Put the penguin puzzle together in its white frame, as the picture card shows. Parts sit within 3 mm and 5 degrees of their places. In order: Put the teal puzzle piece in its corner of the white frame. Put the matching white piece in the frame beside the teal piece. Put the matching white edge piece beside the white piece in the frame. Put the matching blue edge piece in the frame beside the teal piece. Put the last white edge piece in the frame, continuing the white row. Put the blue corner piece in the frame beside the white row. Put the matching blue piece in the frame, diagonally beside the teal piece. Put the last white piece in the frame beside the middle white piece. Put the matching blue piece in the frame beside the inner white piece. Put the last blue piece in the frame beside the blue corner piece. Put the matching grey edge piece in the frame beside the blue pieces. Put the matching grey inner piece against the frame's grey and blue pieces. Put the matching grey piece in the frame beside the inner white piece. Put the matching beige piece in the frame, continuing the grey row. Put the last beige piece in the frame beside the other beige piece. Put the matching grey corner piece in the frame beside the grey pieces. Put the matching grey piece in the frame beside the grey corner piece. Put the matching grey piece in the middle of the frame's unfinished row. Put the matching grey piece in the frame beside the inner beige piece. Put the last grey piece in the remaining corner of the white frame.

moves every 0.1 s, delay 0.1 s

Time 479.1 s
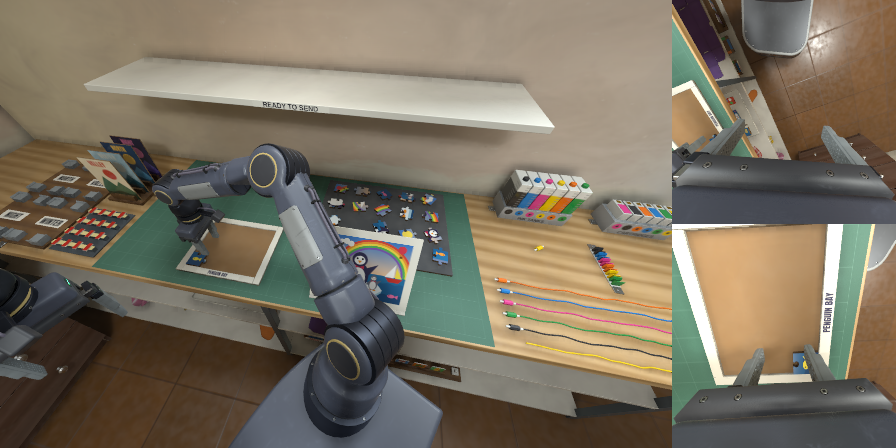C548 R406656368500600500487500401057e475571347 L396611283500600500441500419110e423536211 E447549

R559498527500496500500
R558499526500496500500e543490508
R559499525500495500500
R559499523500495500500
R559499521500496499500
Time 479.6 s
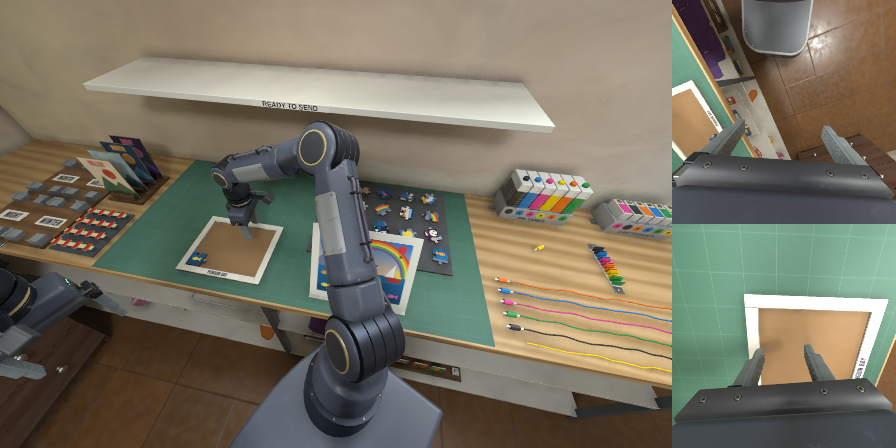C548 R436655382499600500495500400057e498563351 L396610283500600500441500419110e423536211 E447549

R560499521500496499500
R560499519500495500500
R560499518500495500500
R562499517500496499500
R560499516500496500500
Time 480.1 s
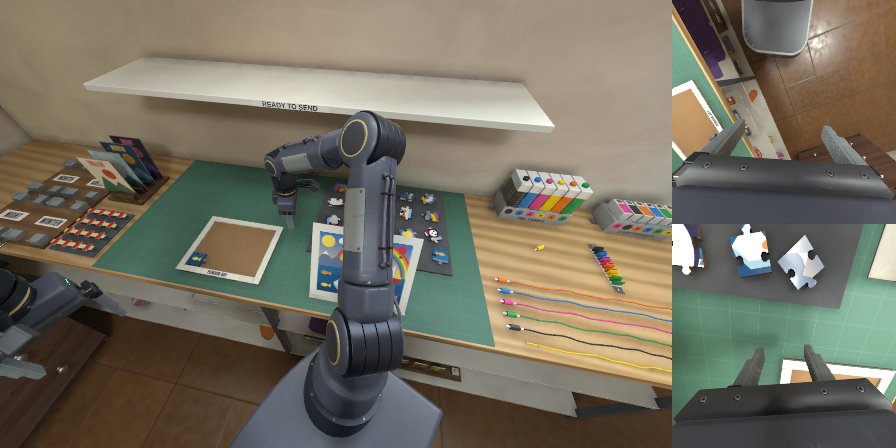C548 R467655393500600500503500400057e517557349 L396610283500600500441500419110e423536211 E447549

R557499514500496500500
R550499511500496500500e523498494
R539499508500497499500e518500496
R529499506501498499500
R518499503
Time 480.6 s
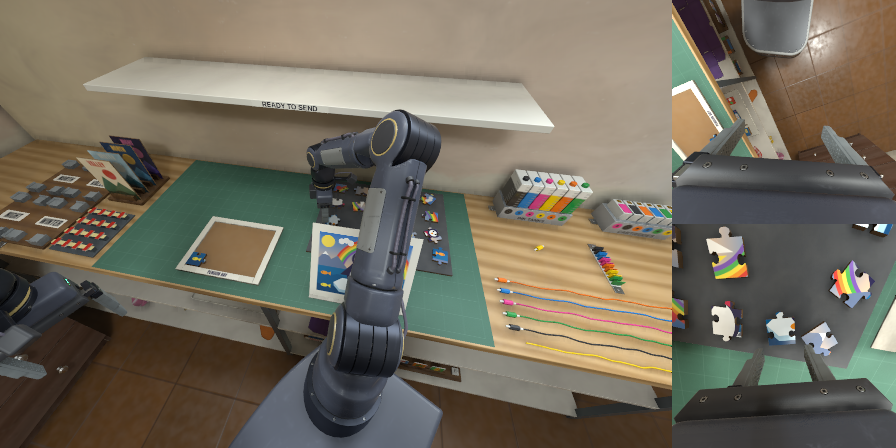C548 R492655400500600500509500400057e530555345 L396611283500600500441500419110e423536211 E447549

R510499501500499500500
hold
hold
hold
hold
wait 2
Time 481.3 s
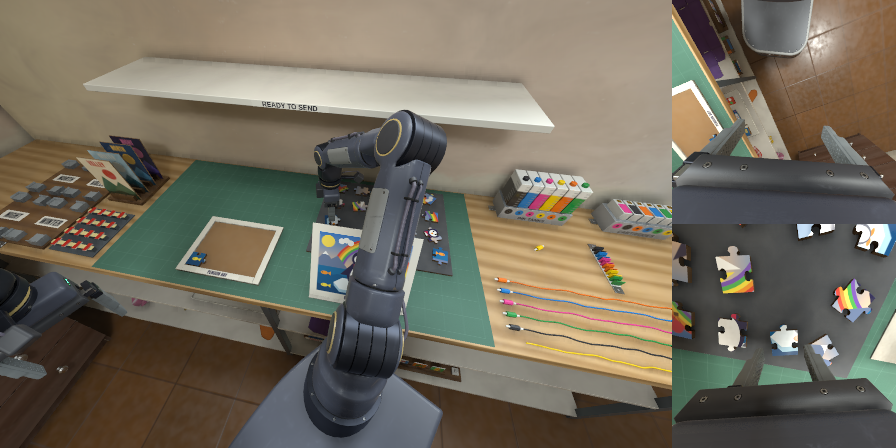C548 R496655401500600500511500401057e532555345 L396611283500600500441500419110e423536211 E447549

hold
R499498498
hold
R500499499
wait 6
R501500499500501500500
R502502498
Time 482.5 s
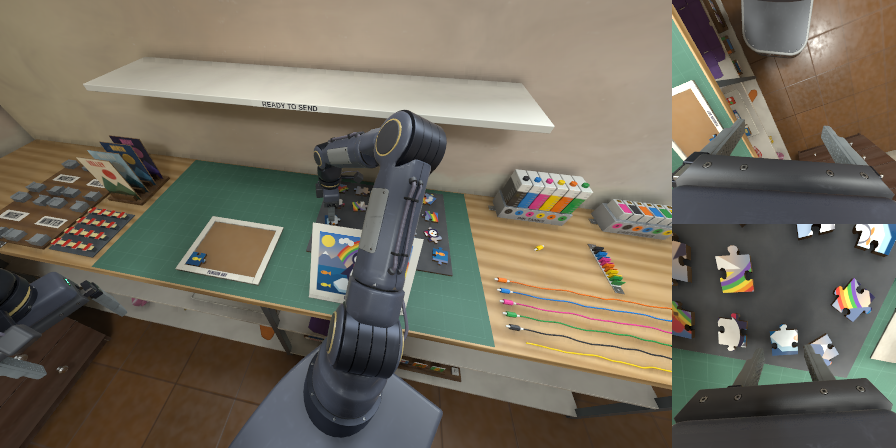C548 R496655401500600500511500401057e532555345 L396611283500600500441500419110e423536211 E447549

R504506498
R505509499500501500500
R504512499
R503512499501501500500
R502512498
